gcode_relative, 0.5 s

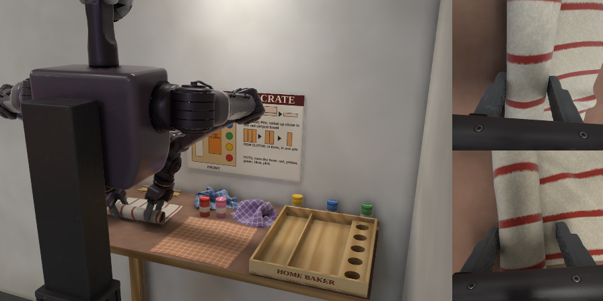R 388 95 31, -1 35 -94, 100 -1 -1, 63. L 380 221 29, 47 0 -88, 88 -1 47, 45. Base. Camera -828 -661 672, 89 35 -28, 37 -93 0

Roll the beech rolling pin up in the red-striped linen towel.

T1 G91 G1 X5.7 Y-0.2 Z0.5
T2 G91 G1 X7.9 Y0.2 Z0.7 A-0.1 B17.2 C0.4 S39.9
